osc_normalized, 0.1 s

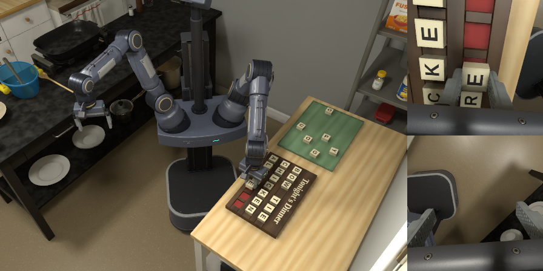R 312 -465 298, 0 0 -100, 0 -100 0, 110. L 512 166 60, 0 0 -100, -69 -72 0, 33. Base. Camera 1422 -132 1338, -69 7 -72, 12 99 -2

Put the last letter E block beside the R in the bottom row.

[0.000, 0.000, 0.000, 0.000, 0.000, 0.000, -1.00, 0.002, 0.001, -0.018, 0.000, 0.000, 0.000, 0.56, 0.000, 0.000, 0.000]
